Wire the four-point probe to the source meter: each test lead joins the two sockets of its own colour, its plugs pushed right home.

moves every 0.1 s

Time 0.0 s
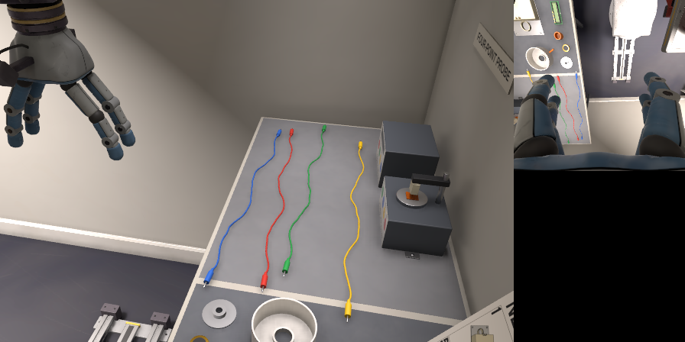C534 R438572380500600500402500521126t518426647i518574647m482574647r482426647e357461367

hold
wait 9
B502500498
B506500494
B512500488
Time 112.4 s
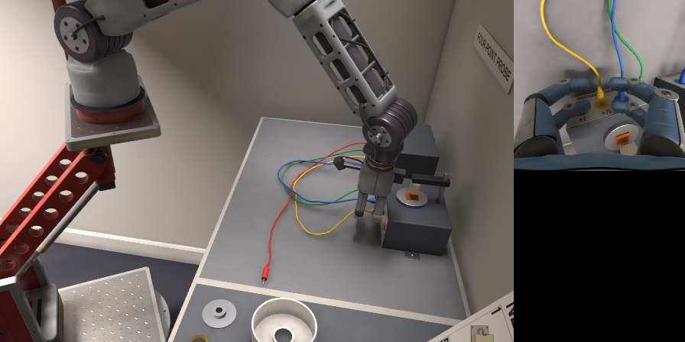C534 R565650440505597525529474592025t519479631i518520630m482524631r482479631e499522453

R475479490493514501500
R475485491493516502500
R477491491494518503500
R477494489495518503500
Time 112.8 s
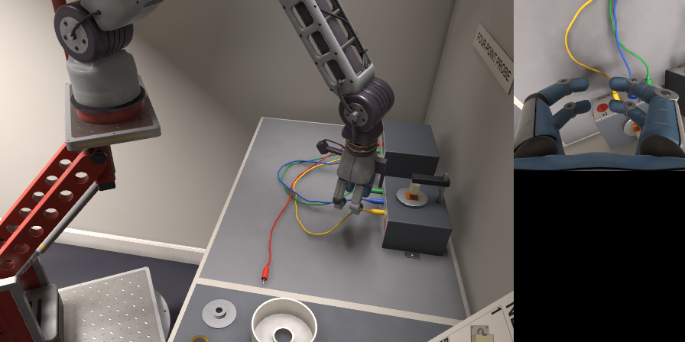C534 R553642435508599514552484584025t519479631i518520630m482521631r482480631e492510454

R478496489496518502500
R479498489497519502500
R480499488498519502500
R481500487498519502500
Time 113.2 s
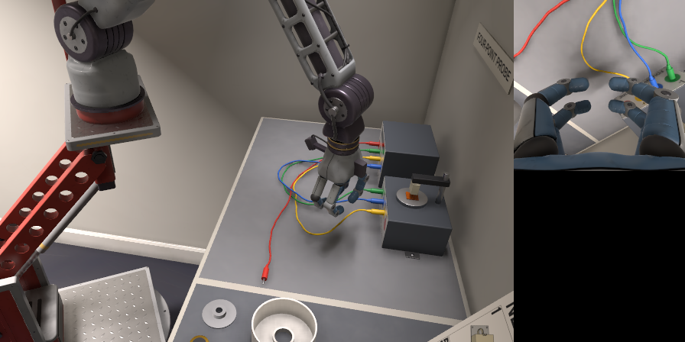C534 R544641430508599507574489567025t519479631i518520630m482521631r482480631e487504453

R481500488498519502500
R480500488498519502500
R480500488499519502500
R480500488499518502500
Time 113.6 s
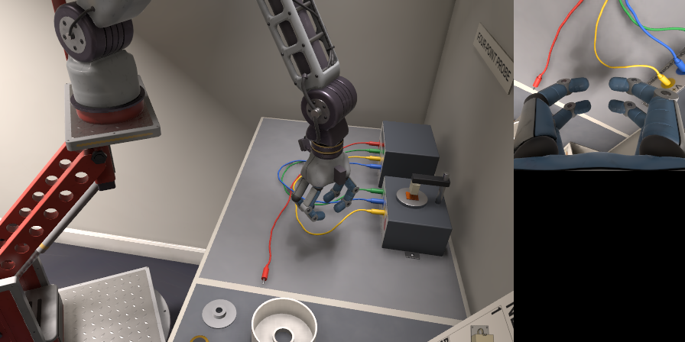C534 R536641424507600503590493544025t519479631i518520630m482521631r482480631e484502451

R480500488499518503500
R478501487499519503500
R477503486500519502500
R473505484500519502500
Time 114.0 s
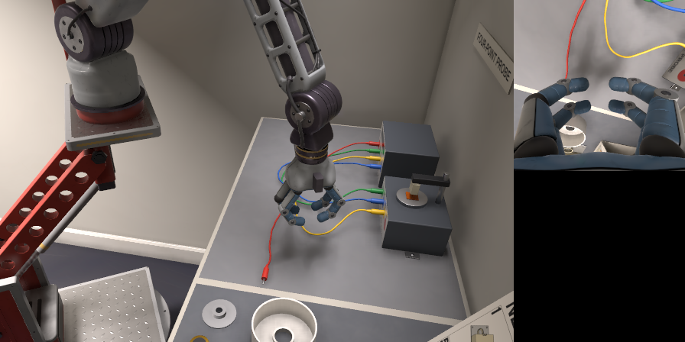C534 R527641419504600501598496518025t519479631i518520630m482521631r482480631e480500447

R470507482500519502500
R466510481500518502500
R467516482500516502500
R471523485500514502500
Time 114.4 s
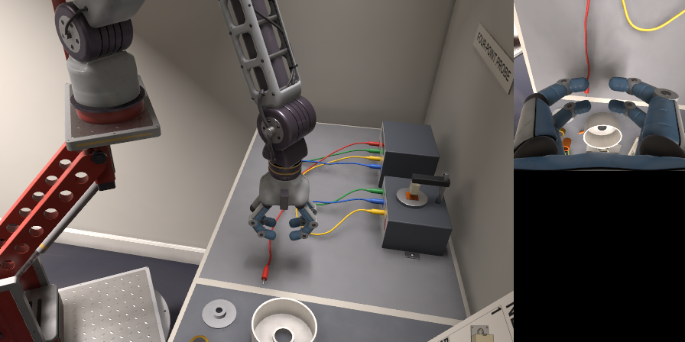C534 R513645411501600500600499491025t519479631i518520630m482521631r482480631e476501440

R481525489500509502500
R490523494500504501500
R497518498499502500500
R499512500
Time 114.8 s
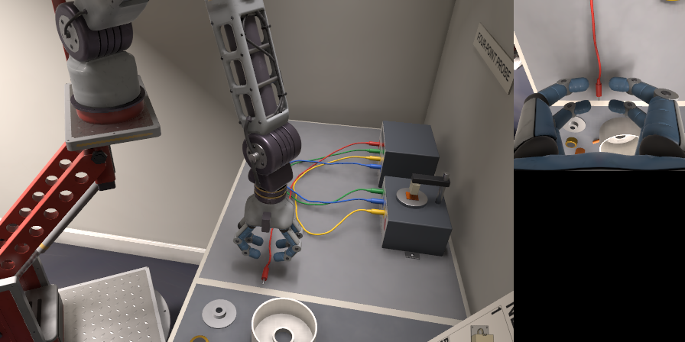C534 R508655408500600500598500482025t519479631i518520630m482521631r482480631e477507435

R500506500
R500504500
hold
R501501500
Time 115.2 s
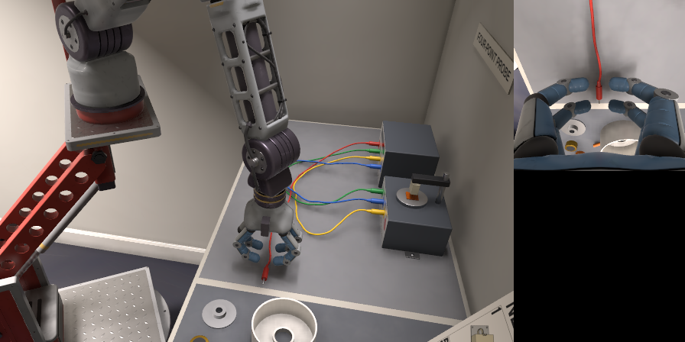C534 R508657408500600500598500482025t519479631i518520630m482521631r482480631e478509434

hold
hold
hold
R500510500
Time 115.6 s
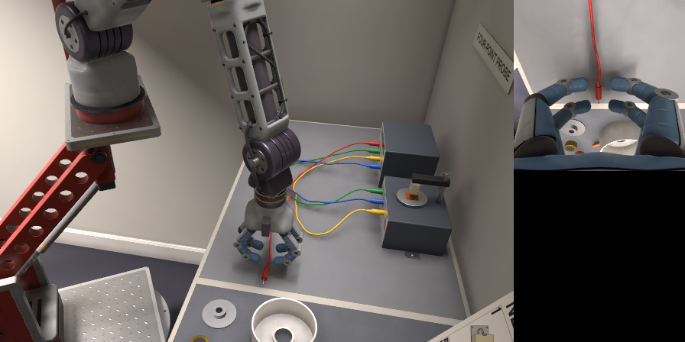C534 R508657408500600500598500482025t519479631i518520630m482521631r482480631e478509434

R500519499
R500521499
R499517500500501500500
R500513500
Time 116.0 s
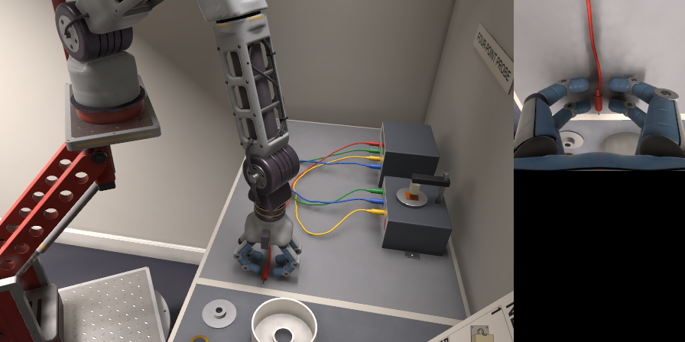C534 R508666408500600500598500481025t519479631i518520630m482521631r482480631e480515432

R500510500
hold
R500502500
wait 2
Rt500503500i500497500m500497500r500503500
Rt500504500i500495500m500495500r500505500
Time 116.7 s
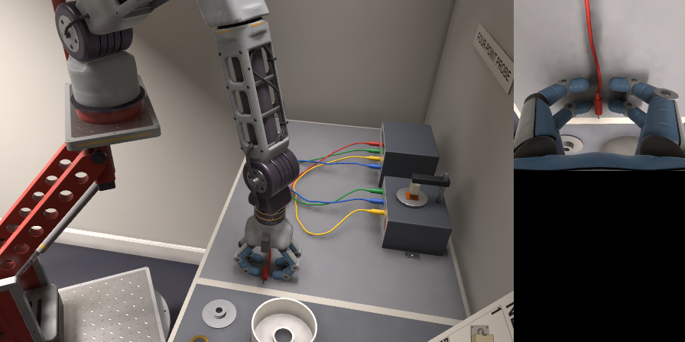C534 R508667408500600500598500481024t519480630i518520630m482520630r482480630e481517431

hold
Rt500503500i500496500m500496500r500504500
Rt500503501i500496501m500496501r500504501
Ri500496501m500496501r500504501
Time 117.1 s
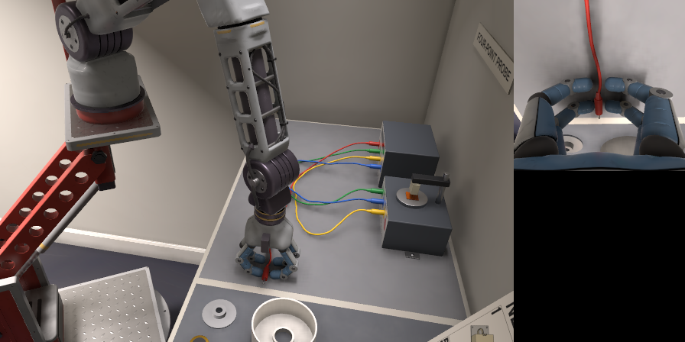C534 R508667408500600500598500481014t519485630i518514630m482514630r482485630e481517431

Rt500503501i500496501m500496501r500504501
Rt500504500i500495500m500495500r500505500
Rt500504500i500495500m500501500r500499500
Rt500504500i500495500m500501500r500499500
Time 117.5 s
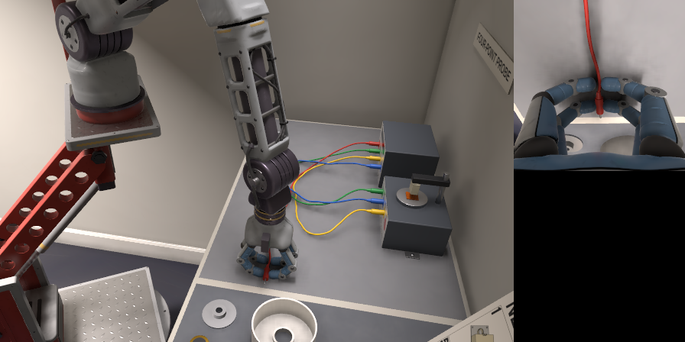C534 R508667408500600500598500481006t519488631i518510631m482512631r482488631e481516431

Rt500504500i500495500
Rt500504500i500495500
Rt500504500i500495500
Rt500502500i500499500
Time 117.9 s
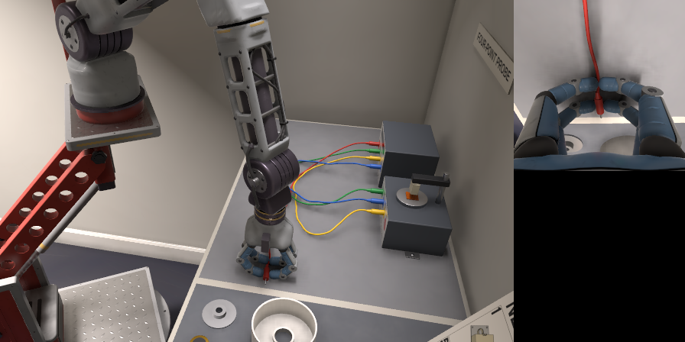C534 R508667408500600500598500481000t519492631i518507631m482513631r482486631e481516431

Rt500507495i500488493m500488494r500512494
Rt500514489i500478483m500478485r500522485
Rt500519484i500471474m500472477r500529477
Ri500472476m500474479r500528478
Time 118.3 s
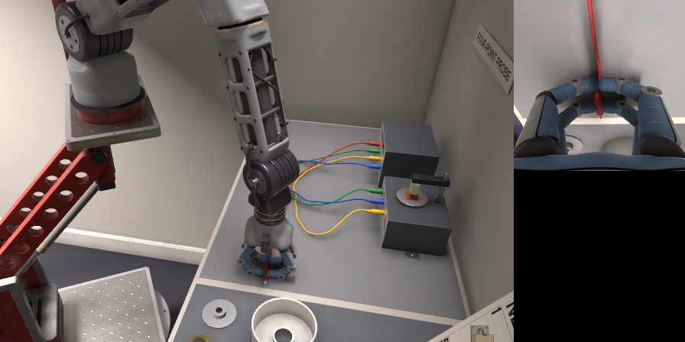C534 R508667408500600500598500481000t519494629i518506629m482510629r482489629e481517431

Rt500517486i500473477m500474480r500527479
Ri500473478m500474481r500527480
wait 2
R500491500500499500500
R501480501500498500500
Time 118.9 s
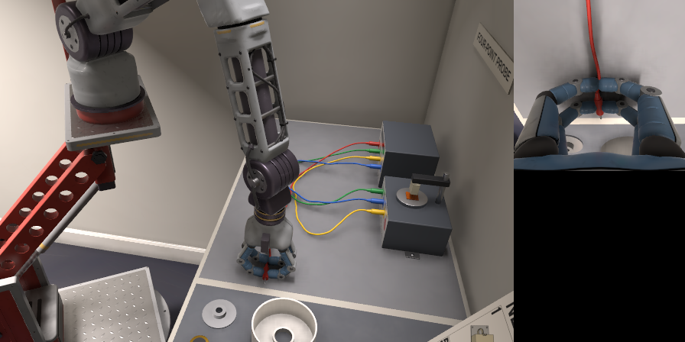C534 R508666408500600500598500482000t519494629i518506629m482510629r482489629e481516431

R504471502500494500500
R507469504500490500500
R509471505500486500500
R511476506500483500500
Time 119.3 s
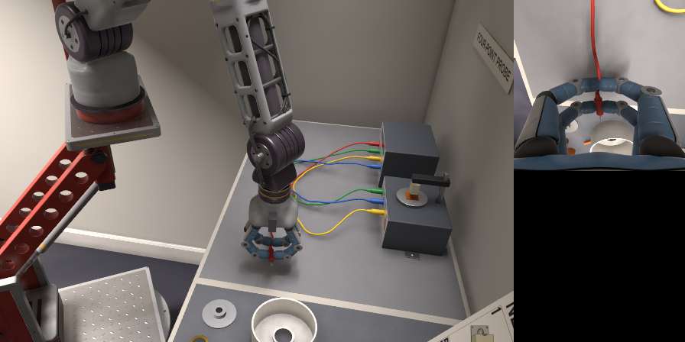C534 R510654409500600500600500495000t519494629i518506629m482510629r482489629e478506436

R512479506500481500500
R512480506500481500500t499517487
R513482507501482500500
R514485509501482499500
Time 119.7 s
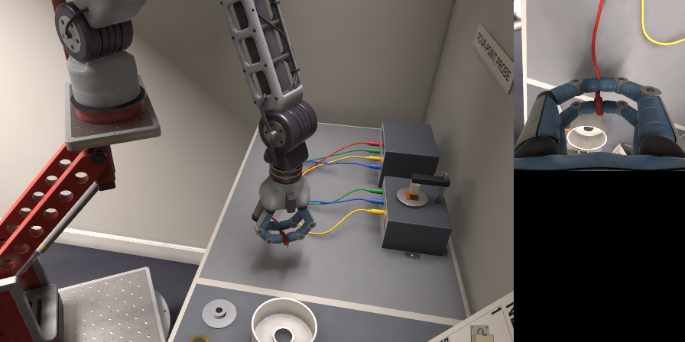C534 R515645412500600500597500522000t518495629i518505629m482510629r482489629e477501442

R515489510501482498500i500474478
R516492510501482498500t501516488
R518497512501482498500
R518499513502482497500i500473477
